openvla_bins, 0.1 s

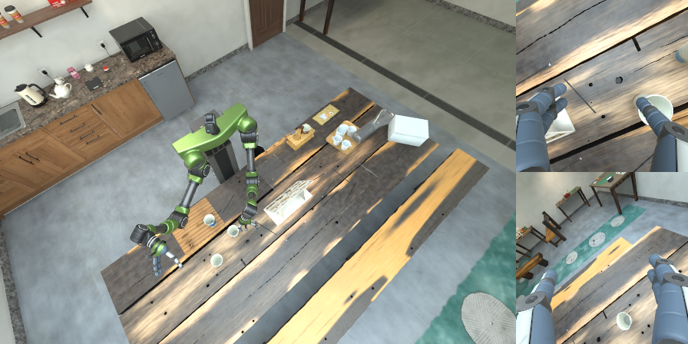R -455 496 1102, 40 91 8, -89 36 30, 126, tips 0 -75 146, 12 74 147, -12 74 147. L -66 418 1582, 23 68 69, -97 23 10, 100, tips 0 59 146, 12 -58 147, -12 -58 147. Base. Camera 1850, -6 -46 -89

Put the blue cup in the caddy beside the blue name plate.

128 128 128 128 128 128 255 128 128 128 128 128 128 128 128 128 106 124 131 133 126 132 203 128 128 128 128 128 128 128 128 128 128 128 128
